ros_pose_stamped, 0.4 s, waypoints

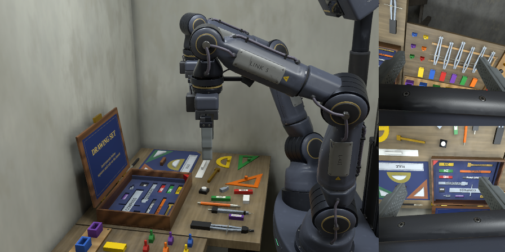R 430 -108 334, 0 0 -100, 4 100 0, 110. L 375 322 344, 0 0 -100, 0 100 0, 110. Base. Camera 341 1212 695, 8 -94 -33, -100 -8 -3
right_pose: {position: {x: 0.4305, y: -0.1078, z: 0.3335}, orientation: {x: -0.019, y: -1.000, z: 0.000, w: 0.001}}
right_gripper: {position: 0.1100}
left_pose: {position: {x: 0.3753, y: 0.3217, z: 0.3444}, orientation: {x: 0.000, y: -1.000, z: 0.001, w: 0.001}}
left_gripper: {position: 0.1100}
base: {forward: 0.0000, left: 0.0000, turn_left: 0.000}

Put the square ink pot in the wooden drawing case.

right_pose: {position: {x: 0.4258, y: -0.1065, z: 0.2623}, orientation: {x: -0.224, y: -0.975, z: 0.000, w: -0.002}}
right_gripper: {position: 0.0475}
left_pose: {position: {x: 0.3749, y: 0.3218, z: 0.3442}, orientation: {x: 0.000, y: -1.000, z: 0.000, w: 0.001}}
base: {forward: 0.0002, left: -0.0002, turn_left: 0.001}
